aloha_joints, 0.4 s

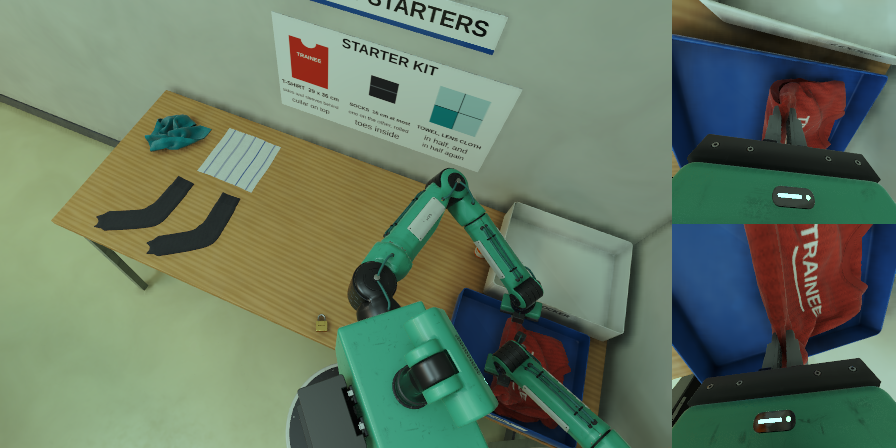R joints 87 16 -112 118 67 -83 59, 433 -32 955, 21 -15 -97, 72 -65 25, 8. L joints 85 37 -107 108 70 -59 125, 569 113 954, 20 -17 -96, 72 -65 27, 8. Torso joints 749. Base. Camera -150 -59 2303, 18 45 -88, 95 -32 3
[1.481, 0.653, -1.868, 1.879, 1.218, -1.034, 2.173, 0.08, 1.521, 0.278, -1.959, 2.066, 1.164, -1.452, 1.031, 0.07, 0.749, 0.000, 0.000, 0.000]

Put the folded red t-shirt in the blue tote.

[1.422, 0.704, -1.904, 1.916, 1.150, -1.013, 2.187, 0.04, 1.444, 0.201, -1.994, 2.031, 1.114, -1.428, 1.102, 0.04, 0.748, 0.000, 0.000, 0.000]
